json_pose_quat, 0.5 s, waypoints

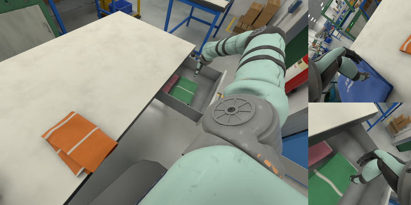R 359 -713 762, -10 29 -95, 32 -89 -31, 41, tips 13 12 104, 18 66 105, 3 66 105. L 430 238 1003, 0 0 -100, -100 0 0, 40, tips 13 -13 104, 18 -65 105, 3 -66 105. Base. Head -43 49. Camera 141 -55 1306, 34 -45 -83, -67 -73 12
{"right": {"position": [0.359, -0.713, 0.762], "rotation": [0.154, -0.973, -0.171, 0.026], "gripper": 0.041, "thumb": [0.013, 0.012, 0.104], "index": [0.018, 0.066, 0.105], "middle": [0.003, 0.066, 0.105]}, "left": {"position": [0.430, 0.238, 1.003], "rotation": [0.001, 0.706, -0.708, 0.000], "gripper": 0.040, "thumb": [0.013, -0.013, 0.104], "index": [0.018, -0.065, 0.105], "middle": [0.003, -0.066, 0.105]}, "base": [0.000, 0.000, 0.000], "head": [-0.751, 0.851]}

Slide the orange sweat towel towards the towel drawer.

{"right": {"position": [0.347, -0.573, 0.877], "rotation": [0.179, -0.931, -0.314, 0.059], "gripper": 0.054, "thumb": [0.013, 0.006, 0.105], "index": [0.018, 0.072, 0.105], "middle": [0.003, 0.073, 0.105]}, "left": {"position": [0.431, 0.238, 1.003], "thumb": [0.013, -0.013, 0.105], "index": [0.018, -0.066, 0.106]}, "head": [-0.749, 0.851]}
